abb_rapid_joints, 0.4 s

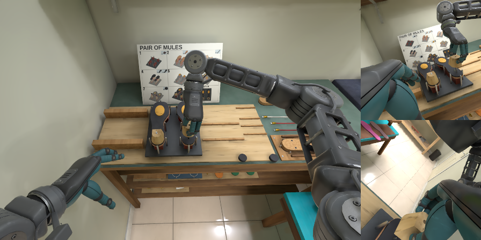R joints 66 70 -60 95 121 -102 -113, 442 -347 1040, 13 16 -98, -75 66 0, 37, tips 15 19 124, 24 71 125, 6 71 125, -10 43 56. L joints 36 7 -28 120 50 -93 19, 437 -51 1107, -14 -39 -91, -70 69 -18, 96, tips 15 12 123, 21 -106 124, 4 -106 125, -13 -107 122. Torso joints 363. Head -46 50. Camera 213 -56 1523, 44 -46 -77, -72 -69 0
T_ROB_R: MoveAbsJ [65.5,69.9,-60.4,95.4,121.5,-102.1,-112.7], vmax, fine, tool0;
T_ROB_R: g_MoveTo 36.6;
T_ROB_R: Set_thumb [14.9,19.1,124.2];
T_ROB_R: Set_index [23.5,70.6,125.0];
T_ROB_R: Set_middle [6.4,70.7,125.3];
T_ROB_R: Set_ring [-10.1,42.9,55.6];
T_ROB_L: MoveAbsJ [35.7,7.1,-28.2,120.2,49.8,-92.9,19.4], vmax, fine, tool0;
T_ROB_L: g_MoveTo 96.0;
T_ROB_L: Set_thumb [15.0,12.0,123.1];
T_ROB_L: Set_index [21.1,-105.7,124.2];
T_ROB_L: Set_middle [4.0,-106.2,125.3];
T_ROB_L: Set_ring [-12.5,-106.9,121.5];
Set_torso [363.3];
Set_head [-46.4,50.3];

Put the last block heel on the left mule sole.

T_ROB_R: MoveAbsJ [64.8,69.9,-60.6,95.4,121.0,-101.4,-113.3], vmax, fine, tool0;
T_ROB_R: g_MoveTo 21.9;
T_ROB_R: Set_thumb [15.9,40.1,119.3];
T_ROB_R: Set_index [22.4,61.8,123.0];
T_ROB_R: Set_middle [6.2,58.7,121.3];
T_ROB_R: Set_ring [-10.1,42.6,55.8];
Set_head [-46.3,50.3];
